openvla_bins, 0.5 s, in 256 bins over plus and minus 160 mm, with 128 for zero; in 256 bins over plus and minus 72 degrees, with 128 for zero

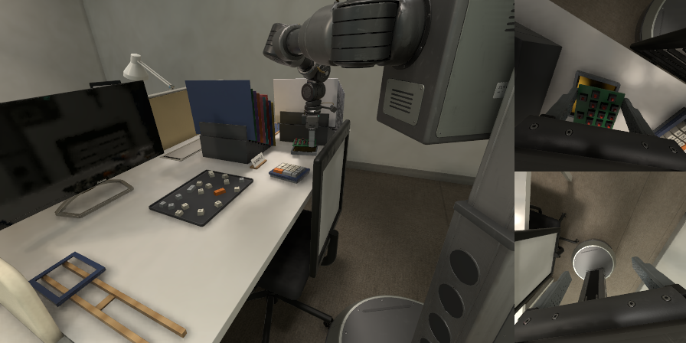R 598 -262 800, 6 90 43, 100 -9 4, 110. L 238 -134 1109, 7 90 44, -23 44 -87, 78. Camera 1184, -6 -90 -43

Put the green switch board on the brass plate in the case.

128 128 128 128 128 128 255 132 129 134 128 133 130 167
